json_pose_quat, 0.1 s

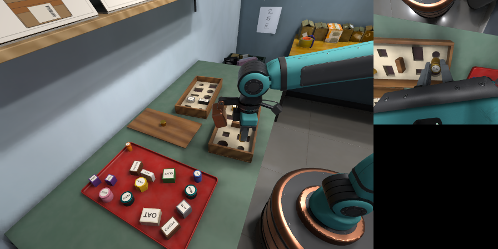R 504 -11 97, 0 0 -100, -9 100 0, 22. Base. Camera 574 490 584, 20 -72 -66, -98 -20 -7
{"arm": {"position": [0.504, -0.011, 0.097], "rotation": [0.002, 0.043, -0.999, 0.001], "gripper": 0.022}, "base": [0.000, 0.000, 0.000]}

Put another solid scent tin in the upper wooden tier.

{"arm": {"position": [0.503, -0.011, 0.092], "gripper": 0.000}}
